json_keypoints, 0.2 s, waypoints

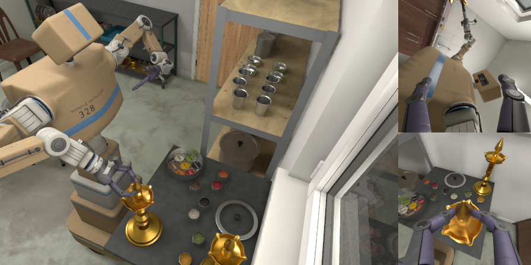R 442 -271 337, 70 21 -68, 29 -96 0, 26, tips 0 -24 145, 0 19 145. L 181 236 406, -7 -97 21, 51 15 84, 126, tips 0 75 146, 0 -74 147. Base. Camera 780 -674 1119, -21 68 -70, 93 36 7
{"right": {"points": [357.4, -296.8, 417.9, 435.3, -248.8, 336.9, 448.7, -293.2, 336.7], "thumb": [0.0, -23.9, 145.0], "index": [0.0, 19.0, 145.4]}, "left": {"points": [190.0, 352.9, 380.9, 219.0, 246.7, 468.2, 143.9, 225.2, 344.8], "thumb": [0.0, 74.6, 146.0], "index": [0.0, -74.1, 146.5]}, "base": [0.0, 0.0, 0.000]}

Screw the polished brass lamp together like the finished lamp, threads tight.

{"right": {"points": [356.5, -296.6, 406.7, 436.5, -255.5, 325.8, 445.7, -285.8, 325.6], "thumb": [0.0, -1.6, 136.4], "index": [0.0, -13.5, 129.4]}, "left": {"points": [189.9, 353.0, 381.0, 219.0, 246.8, 468.3, 143.8, 225.3, 344.9]}, "base": [-0.2, -0.2, 0.000]}
